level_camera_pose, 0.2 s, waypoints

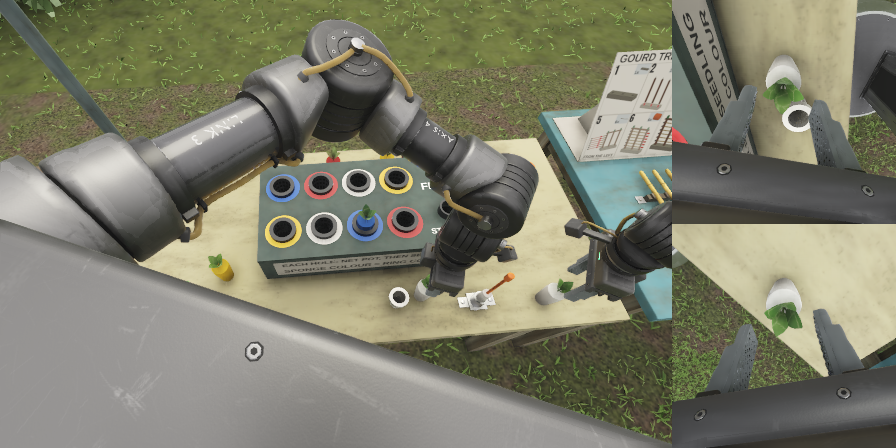R 474 616 209, 0 100 0, 43 0 90, 51. L 196 615 218, 0 100 0, -27 0 -96, 48. Base. Camera 728, 0 87 49, 100 0 0
R619654302500600500543500590051 L549654304500600500473500404048 B500500500

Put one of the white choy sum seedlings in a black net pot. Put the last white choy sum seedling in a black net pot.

R618665302500600500543500590048 L549665305500600500473500404045
